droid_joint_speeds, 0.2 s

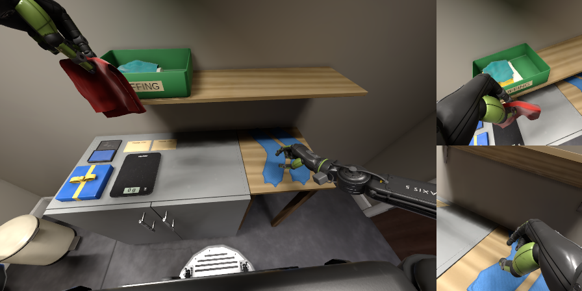R joints 68 90 -101 125 -32 -12 129, 426 -281 910, 35 43 -83, 90 10 43, 17, tips 15 25 124, 15 69 125, 6 43 74, -10 40 66, -21 39 60. L joints 100 54 -44 102 92 -103 59, 433 219 1275, -2 -40 -92, -100 0 3, 0, tips 14 -38 125, 17 -53 126, 6 -45 63, -10 -43 56, -22 -42 51. Torso joints 413. Base. Camera 100 -7 1381, 67 -5 -74, -8 -100 0

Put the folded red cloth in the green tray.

[0.00, 0.00, 0.00, 0.00, -0.01, 0.00, 0.01, 0.82, 0.000, 0.000, 0.000, 0.000, 0.000, 0.000, 0.000, 0.000, 0.000, 0.000, 0.000, 0.000, 0.000, 0.000, 0.000, 0.18, 0.01, -0.18, -0.18, 0.06, -0.01, -0.07, 1.00, 0.000, 0.000, 0.000, 0.000, 0.000, 0.000, 0.000, 0.000, 0.000, 0.000, 0.000, 0.000, 0.000, 0.000, 0.000, 0.000, 0.000, 0.000, 0.00]
